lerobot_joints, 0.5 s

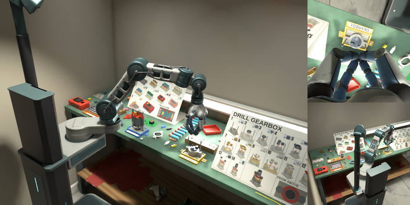R joints 50 17 29 77 -1 74 -123, 350 -533 142, 1 0 -100, 54 84 1, 11, tips 0 -15 158, 16 0 158, 0 15 158, -15 0 158. Torso joints 576. Base. Camera -673 -970 791, 76 51 -41, 56 -83 1
{"j1.pos": 49.5, "j2.pos": 16.8, "j3.pos": 29.4, "j4.pos": 76.7, "j5.pos": -1.5, "j6.pos": 73.9, "j7.pos": -122.5, "grip.pos": 7, "thumb_x.pos": 0.0, "thumb_y.pos": -15.2, "thumb_z.pos": 157.6, "index_x.pos": 15.7, "index_y.pos": 0.0, "index_z.pos": 157.6, "middle_x.pos": 0.0, "middle_y.pos": 15.1, "middle_z.pos": 157.6, "ring_x.pos": -14.7, "ring_y.pos": 0.0, "ring_z.pos": 157.7, "t1.pos": 576.2, "forward.pos": 0.0, "left.pos": 0.0, "turn_left.pos": 0.0}

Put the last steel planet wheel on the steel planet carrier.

{"j1.pos": 49.0, "j2.pos": 17.5, "j3.pos": 31.7, "j4.pos": 82.2, "j5.pos": 0.1, "j6.pos": 65.9, "j7.pos": -124.2, "grip.pos": 5, "thumb_x.pos": 0.0, "thumb_y.pos": -14.2, "thumb_z.pos": 156.6, "index_x.pos": 13.9, "index_y.pos": 0.0, "index_z.pos": 156.8, "middle_x.pos": 0.0, "middle_y.pos": 13.4, "middle_z.pos": 156.8, "ring_x.pos": -12.9, "ring_y.pos": 0.0, "ring_z.pos": 156.9, "t1.pos": 576.2, "forward.pos": 0.0, "left.pos": 0.0, "turn_left.pos": 0.0}
